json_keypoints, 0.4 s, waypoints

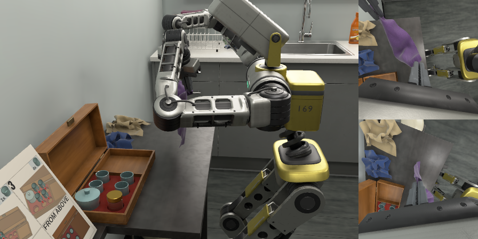R 398 -181 1059, 0 -1 -100, -87 -50 0, 2. L 321 -39 1058, -15 -40 -91, -93 36 -1, 2. Base. Camera 178 1212 1452, 13 -91 -38, -99 -13 -3
{"right": {"points": [397.0, -180.0, 1178.5, 407.2, -175.2, 1058.5, 387.9, -186.3, 1058.5]}, "left": {"points": [338.7, 8.5, 1166.5, 310.8, -35.4, 1057.8, 331.7, -43.4, 1058.0]}, "base": [0.0, 0.0, 0.000]}

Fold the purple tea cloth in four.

{"right": {"points": [349.9, -126.3, 1190.4, 359.8, -123.7, 1070.4, 340.0, -129.3, 1070.4]}, "left": {"points": [334.5, 66.7, 1180.1, 302.1, 32.4, 1069.3, 319.1, 21.8, 1069.5]}, "base": [0.1, -0.1, 0.000]}
